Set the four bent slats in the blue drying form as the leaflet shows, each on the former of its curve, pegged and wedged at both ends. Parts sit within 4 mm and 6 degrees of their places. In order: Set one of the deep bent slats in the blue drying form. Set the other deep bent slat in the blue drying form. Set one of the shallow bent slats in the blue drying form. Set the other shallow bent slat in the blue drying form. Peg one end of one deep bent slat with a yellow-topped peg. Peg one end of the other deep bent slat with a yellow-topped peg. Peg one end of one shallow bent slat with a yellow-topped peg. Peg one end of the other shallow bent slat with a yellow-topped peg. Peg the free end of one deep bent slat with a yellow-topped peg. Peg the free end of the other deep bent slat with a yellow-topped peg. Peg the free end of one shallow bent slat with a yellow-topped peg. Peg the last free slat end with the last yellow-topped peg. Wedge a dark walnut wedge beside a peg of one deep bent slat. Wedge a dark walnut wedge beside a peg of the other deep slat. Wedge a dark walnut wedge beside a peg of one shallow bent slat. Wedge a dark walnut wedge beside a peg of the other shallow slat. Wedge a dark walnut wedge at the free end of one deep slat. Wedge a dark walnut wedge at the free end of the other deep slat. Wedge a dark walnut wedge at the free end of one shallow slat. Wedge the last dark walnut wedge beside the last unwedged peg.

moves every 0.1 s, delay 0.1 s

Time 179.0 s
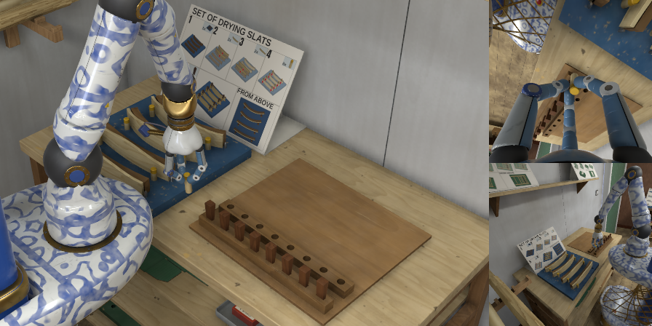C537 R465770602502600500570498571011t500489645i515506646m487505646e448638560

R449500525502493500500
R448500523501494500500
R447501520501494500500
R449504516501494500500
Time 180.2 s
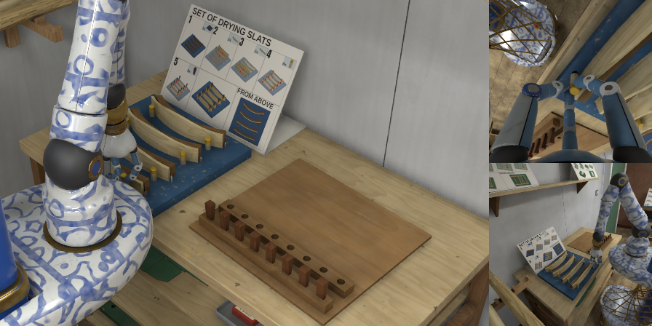C537 R429783617504600504558495581011t500489645i515506646m487505646e435644587

hold
hold
R501503501
R502506502500500501500
R502507502
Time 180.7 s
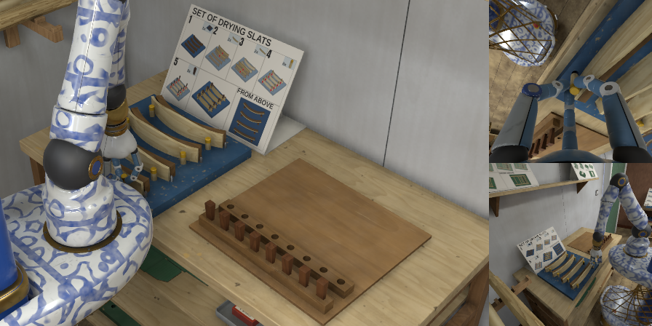C537 R429784617504600504558495581011t500489645i515506646m487505646e435645588

R501506501
R500506501
R500506501
hold
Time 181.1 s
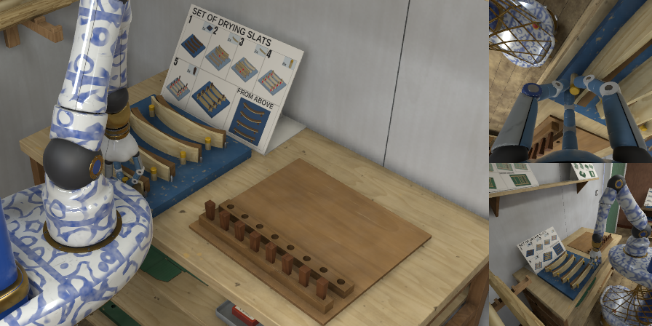C537 R429787618503600504558495581011t500489645i515506646m487505646e435647591

hold
hold
Rt500499500i494499498m506499498
Rt500496501i498501499m501502499
Rt500492502i502503501m497505501
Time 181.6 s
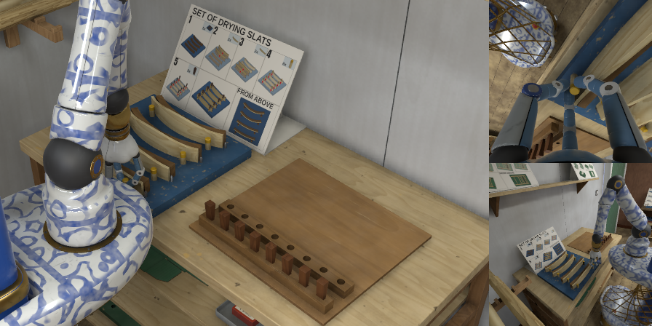C537 R430788618503600504558495581011t500489645i515506646m487505646e434647592

Rt500492502i503504501m495505501
Rt500494501m496505501
Rm497502500
Rm499501500
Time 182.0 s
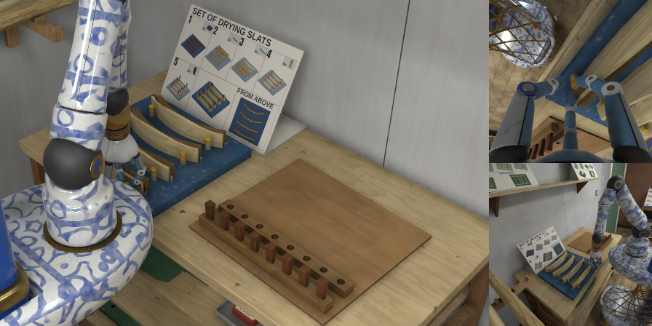C537 R430788618503600504558495581023t500481647i517510647m483510647e434647592

hold
R500497500
R500490500
R502480499
